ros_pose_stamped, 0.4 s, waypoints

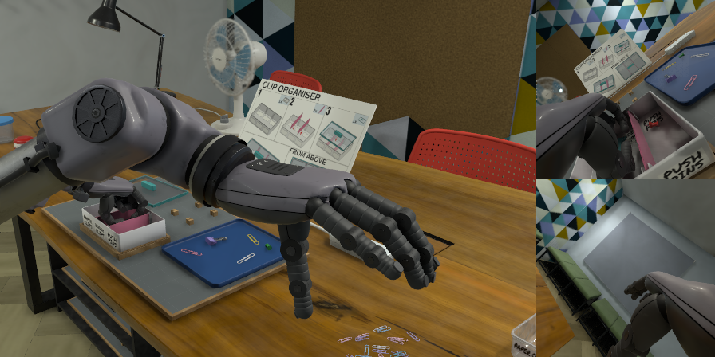R 691 -244 335, 47 -31 -83, 79 -27 55, 96, tips 15 -12 123, 26 105 124, 5 106 125, -16 106 122, -40 102 103. L 269 452 43, 17 17 -97, -69 -68 -24, 4, tips 15 -32 108, 22 -59 109, 5 -44 69, -12 -41 61, -27 -39 55. Base. Camera 636 -648 589, -5 93 -37, 100 5 0
right_pose: {position: {x: 0.6914, y: -0.2439, z: 0.3354}, orientation: {x: 0.788, y: 0.540, z: 0.111, w: 0.274}}
right_gripper: {position: 0.0960}
right_thumb: {thumb_x: 0.0150, thumb_y: -0.0120, thumb_z: 0.1231}
right_index: {index_x: 0.0259, index_y: 0.1054, index_z: 0.1244}
right_middle: {middle_x: 0.0050, middle_y: 0.1063, middle_z: 0.1253}
right_ring: {ring_x: -0.0161, ring_y: 0.1062, ring_z: 0.1217}
right_little: {little_x: -0.0397, little_y: 0.1020, little_z: 0.1032}
left_pose: {position: {x: 0.2686, y: 0.4516, z: 0.0429}, orientation: {x: -0.917, y: 0.381, z: -0.046, w: 0.113}}
left_gripper: {position: 0.0043}
left_thumb: {thumb_x: 0.0148, thumb_y: -0.0320, thumb_z: 0.1083}
left_index: {index_x: 0.0220, index_y: -0.0590, index_z: 0.1091}
left_middle: {middle_x: 0.0050, middle_y: -0.0435, middle_z: 0.0686}
left_ring: {ring_x: -0.0115, ring_y: -0.0411, ring_z: 0.0607}
left_little: {little_x: -0.0273, little_y: -0.0386, little_z: 0.0550}
base: {forward: 0.0000, left: 0.0000, turn_left: 0.000}

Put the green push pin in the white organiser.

right_pose: {position: {x: 0.6914, y: -0.2437, z: 0.3353}, orientation: {x: 0.788, y: 0.540, z: 0.111, w: 0.274}}
left_pose: {position: {x: 0.2835, y: 0.4492, z: 0.0821}, orientation: {x: -0.914, y: 0.389, z: -0.045, w: 0.107}}
left_gripper: {position: 0.0100}
left_thumb: {thumb_x: 0.0157, thumb_y: -0.0290, thumb_z: 0.1082}
left_index: {index_x: 0.0228, index_y: -0.0638, index_z: 0.1092}
left_middle: {middle_x: 0.0050, middle_y: -0.0435, middle_z: 0.0737}
left_ring: {ring_x: -0.0114, ring_y: -0.0405, ring_z: 0.0659}
left_little: {little_x: -0.0273, little_y: -0.0375, little_z: 0.0590}
